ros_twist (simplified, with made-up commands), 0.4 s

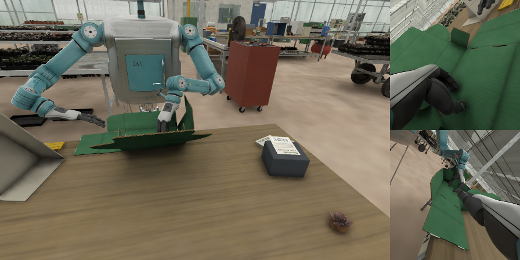R 465 -278 857, 8 29 -95, 23 93 30, 29, tips 55 104 75, 27 144 96, 4 153 102. L 488 48 837, -2 -3 -100, -88 47 0, 34, tips 15 -21 124, 21 -70 125, 4 -71 124. Base. Camera 1249 -22 1287, -84 23 -49, 24 97 3

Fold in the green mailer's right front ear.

right_twist: {linear: {x: -0.093, y: 0.062, z: 0.054}, angular: {x: 0.58, y: -0.24, z: -0.27}}
right_gripper: {position: 0.029}
right_thumb: {thumb_x: 0.000, thumb_y: 0.000, thumb_z: 0.000}
right_index: {index_x: 0.000, index_y: 0.000, index_z: 0.000}
right_middle: {middle_x: 0.000, middle_y: 0.000, middle_z: 0.000}
left_twist: {linear: {x: 0.000, y: 0.000, z: 0.000}, angular: {x: 0.00, y: 0.00, z: 0.00}}
left_gripper: {position: 0.033}
left_thumb: {thumb_x: 0.000, thumb_y: 0.000, thumb_z: 0.000}
left_index: {index_x: 0.000, index_y: 0.000, index_z: 0.000}
left_middle: {middle_x: 0.000, middle_y: 0.000, middle_z: 0.000}
cmd_vel: {linear: {x: 0.000, y: 0.000}, angular: {z: 0.000}}
